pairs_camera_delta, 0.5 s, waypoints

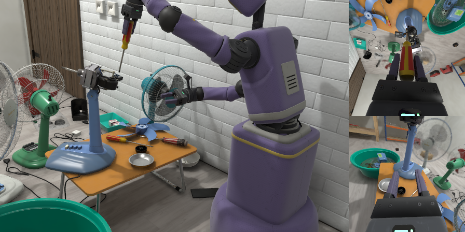R -39 -77 1552, -89 15 -43, -43 -62 65, 36. L -173 -320 1310, -28 88 39, -50 22 -84, 30. Camera 1053, 3 -92 -39

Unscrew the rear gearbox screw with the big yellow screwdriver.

R: position x=+0 y=+0 z=+0 rotation rx=+0.0 ry=+0.0 rz=+0.1 | L: position x=+0 y=+1 z=+1 rotation rx=-1.5 ry=+4.3 rz=+1.8 grip=-30
